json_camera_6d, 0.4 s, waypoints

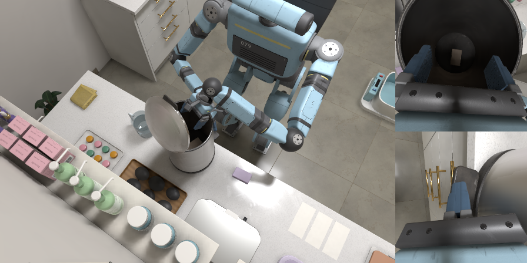R 84 -16 1601, 24 90 37, -33 44 -83, 0. L -26 -57 1243, -47 66 58, -58 -73 36, 90. Camera 1495, -7 -40 -91
{"right": {"position": [0.084, -0.016, 1.601], "rotation": [0.911, -0.074, -0.405, -0.335, 0.438, -0.834], "gripper": 0.000}, "left": {"position": [-0.026, -0.057, 1.243], "rotation": [-0.665, 0.162, -0.729, -0.577, -0.732, 0.363], "gripper": 0.090}}

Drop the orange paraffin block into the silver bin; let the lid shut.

{"right": {"position": [0.085, -0.016, 1.602], "rotation": [0.909, -0.071, -0.410, -0.338, 0.449, -0.827], "gripper": 0.000}, "left": {"position": [0.053, -0.057, 1.208], "rotation": [-0.672, 0.170, -0.721, -0.576, -0.732, 0.364], "gripper": 0.094}}
